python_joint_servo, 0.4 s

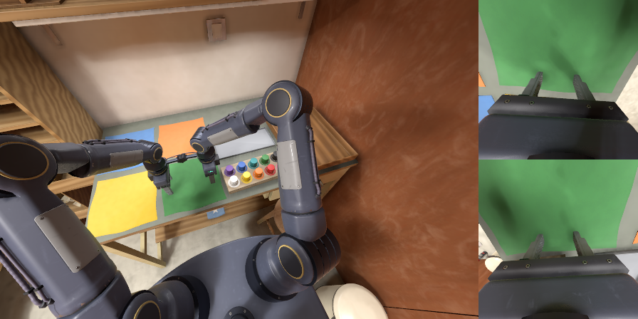R joints -7 51 18 95 -44 52 -35, 476 -51 13, 0 0 -100, 100 -6 0, 59. L joints -6 45 5 98 -34 46 -58, 485 128 13, 0 0 -100, -100 6 0, 62. Torso joints 469. Base. Camera 43 -25 674, 57 -21 -80, -34 -94 0
right.servo_j([-0.122, 0.894, 0.315, 1.653, -0.762, 0.907, -0.608])
right.gripper.move(0.059)
left.servo_j([-0.109, 0.787, 0.093, 1.704, -0.588, 0.805, -1.004])
left.gripper.move(0.062)
torso.move(0.469)
base.move(0.000, 0.000, 0.000)

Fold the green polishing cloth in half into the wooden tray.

right.servo_j([-0.120, 0.898, 0.313, 1.653, -0.763, 0.904, -0.609])
left.servo_j([-0.109, 0.793, 0.092, 1.700, -0.589, 0.805, -1.005])
left.gripper.move(0.060)
